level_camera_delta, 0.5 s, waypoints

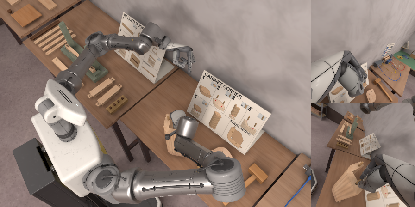R -25 1254 632, 1 100 2, -29 -1 96, 0, tips 16 38 135, 18 60 136, 7 47 74, -11 45 66. L 43 1052 811, 25 64 -72, -95 0 -32, 0, tips 22 -47 87, 19 -51 134, 7 -47 80, -11 -43 72. Camera 1572, -9 85 52, 99 10 0

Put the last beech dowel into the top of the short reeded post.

R500503500500500500501t500504499i500494498m500500500r500500500 L500500500500500499500t500500501i500499501m500500500r500500500
